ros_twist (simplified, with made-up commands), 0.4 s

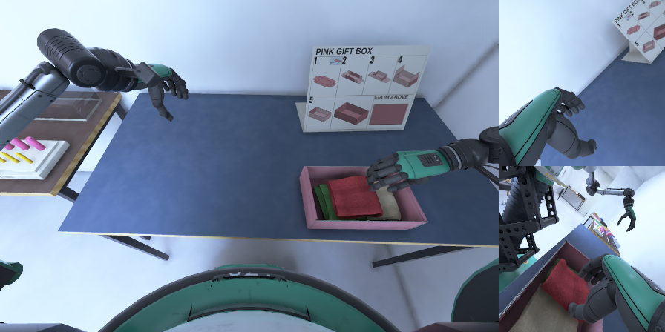R 343 -367 109, -1 30 -95, -3 95 30, 51, tips 15 14 124, 21 80 125, 4 79 125, -13 79 122, -28 82 109. L 506 188 256, 14 -10 -98, -94 30 -17, 60, tips 15 -10 124, 21 -84 126, 4 -84 125, -13 -85 122, -28 -87 109. Base. Head 0 52. Camera 103 -1 568, 56 0 -83, 0 -100 0

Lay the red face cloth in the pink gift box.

right_twist: {linear: {x: 0.032, y: 0.033, z: 0.088}, angular: {x: -0.16, y: 0.03, z: -0.50}}
right_gripper: {position: 0.051}
right_thumb: {thumb_x: 0.000, thumb_y: 0.000, thumb_z: 0.000}
right_index: {index_x: 0.000, index_y: 0.000, index_z: 0.000}
right_middle: {middle_x: 0.000, middle_y: 0.000, middle_z: 0.000}
right_ring: {ring_x: 0.000, ring_y: 0.000, ring_z: 0.000}
right_little: {little_x: 0.000, little_y: 0.000, little_z: 0.000}
left_twist: {linear: {x: 0.000, y: 0.000, z: 0.000}, angular: {x: 0.00, y: 0.00, z: 0.00}}
left_gripper: {position: 0.060}
left_thumb: {thumb_x: 0.000, thumb_y: 0.000, thumb_z: 0.000}
left_index: {index_x: 0.000, index_y: 0.000, index_z: 0.000}
left_middle: {middle_x: 0.000, middle_y: 0.000, middle_z: 0.000}
left_ring: {ring_x: 0.000, ring_y: 0.000, ring_z: 0.000}
left_little: {little_x: 0.000, little_y: 0.000, little_z: 0.000}
cmd_vel: {linear: {x: 0.000, y: 0.000}, angular: {z: 0.000}}
head: {pan: 0.00, tilt: 0.00}
